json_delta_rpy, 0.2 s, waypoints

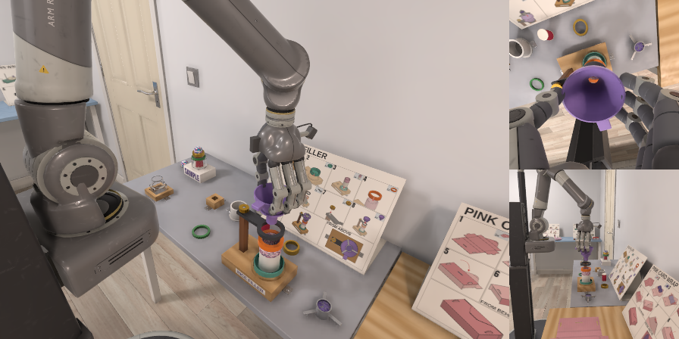R 358 -250 289, 0 0 -100, -48 -88 0, 88, tips 0 -58 176, 30 46 178, 0 54 178, -30 46 178. Camera -120 -501 654, 73 47 -49, 56 -83 3

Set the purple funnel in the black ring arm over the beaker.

{"arm": {"position": {"x": -1.6, "y": -1.7, "z": -2.0}, "rotation": {"roll": -0.2, "pitch": 0.5, "yaw": 0.0}, "grip": 0.48, "thumb": {"thumb_x": 0.0, "thumb_y": 15.1, "thumb_z": -0.9}, "index": {"index_x": 0.0, "index_y": -5.7, "index_z": -1.0}, "middle": {"middle_x": 0.0, "middle_y": -15.3, "middle_z": -0.9}, "ring": {"ring_x": 0.0, "ring_y": -5.9, "ring_z": -0.7}}}
